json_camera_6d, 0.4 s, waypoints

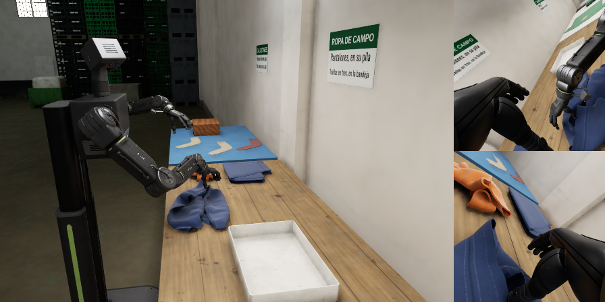R -84 163 1635, 14 89 43, 57 -43 70, 70, tips 13 -2 105, 18 81 105, 3 80 105, -11 81 102, -23 80 90. L -239 -109 1653, 29 96 6, -75 19 63, 81, tips 13 10 103, 18 -89 104, 3 -90 105, -11 -90 102, -24 -88 86. Base. Camera 1470, -1 -96 -28
{"right": {"position": [-0.084, 0.163, 1.635], "rotation": [-0.809, -0.150, 0.568, 0.571, -0.429, 0.700], "gripper": 0.070, "thumb": [0.013, -0.002, 0.105], "index": [0.018, 0.081, 0.105], "middle": [0.003, 0.080, 0.105], "ring": [-0.011, 0.081, 0.102], "little": [-0.023, 0.080, 0.090]}, "left": {"position": [-0.239, -0.109, 1.653], "rotation": [-0.590, 0.224, -0.776, -0.754, 0.190, 0.629], "gripper": 0.081, "thumb": [0.013, 0.010, 0.103], "index": [0.018, -0.089, 0.104], "middle": [0.003, -0.090, 0.105], "ring": [-0.011, -0.090, 0.102], "little": [-0.024, -0.088, 0.086]}, "base": [0.000, 0.000, 0.000]}

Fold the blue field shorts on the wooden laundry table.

{"right": {"position": [-0.077, 0.032, 1.548], "rotation": [-0.823, -0.144, 0.550, 0.563, -0.335, 0.756], "gripper": 0.081, "thumb": [0.013, -0.010, 0.104], "index": [0.018, 0.088, 0.104], "middle": [0.003, 0.089, 0.105], "ring": [-0.011, 0.090, 0.102], "little": [-0.023, 0.088, 0.086]}, "left": {"position": [-0.239, -0.109, 1.654], "rotation": [-0.590, 0.225, -0.775, -0.754, 0.189, 0.629], "gripper": 0.081, "thumb": [0.013, 0.010, 0.103], "index": [0.018, -0.089, 0.104], "middle": [0.003, -0.090, 0.105], "ring": [-0.011, -0.090, 0.102], "little": [-0.024, -0.088, 0.086]}, "base": [0.000, 0.000, 0.000]}
